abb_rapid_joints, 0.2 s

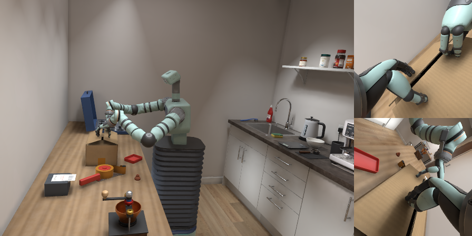R joints 76 23 -48 75 109 -80 -21, 529 74 194, 16 11 -98, -12 99 9, 0, tips 10 38 102, 21 40 105, 3 43 105. L joints 47 55 -27 110 80 -85 69, 542 194 193, 3 -26 -97, -99 14 -7, 60, tips 13 -3 104, 18 -74 105, 3 -76 106. Torso joints 267. Base. Camera 326 1935 733, -16 -96 -21, -99 14 9
T_ROB_R: MoveAbsJ [75.6,23.2,-47.6,75.3,109.0,-79.8,-20.7], vmax, fine, tool0;
T_ROB_R: g_MoveTo 0.0;
T_ROB_R: Set_thumb [10.3,37.7,101.6];
T_ROB_R: Set_index [20.5,40.2,104.8];
T_ROB_R: Set_middle [2.8,42.5,105.4];
T_ROB_L: MoveAbsJ [46.9,55.0,-26.9,109.7,80.1,-85.2,69.4], vmax, fine, tool0;
T_ROB_L: g_MoveTo 59.8;
T_ROB_L: Set_thumb [12.9,-2.5,104.4];
T_ROB_L: Set_index [17.8,-74.2,105.4];
T_ROB_L: Set_middle [3.4,-75.7,105.5];
Set_torso [267.2];
Set_base [0.0,0.0,0.0];

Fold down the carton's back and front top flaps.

T_ROB_R: MoveAbsJ [79.6,26.5,-46.1,76.9,114.4,-84.1,-17.2], vmax, fine, tool0;
T_ROB_R: Set_thumb [9.3,36.8,101.8];
T_ROB_R: Set_index [20.1,40.4,104.5];
T_ROB_R: Set_middle [3.3,41.1,105.1];
T_ROB_L: MoveAbsJ [51.2,59.6,-24.9,109.7,88.4,-88.5,70.1], vmax, fine, tool0;
T_ROB_L: g_MoveTo 51.1;
T_ROB_L: Set_thumb [12.9,-7.9,104.4];
T_ROB_L: Set_index [17.8,-70.1,105.3];
T_ROB_L: Set_middle [3.5,-71.3,105.6];
Set_base [0.1,-0.1,0.0];
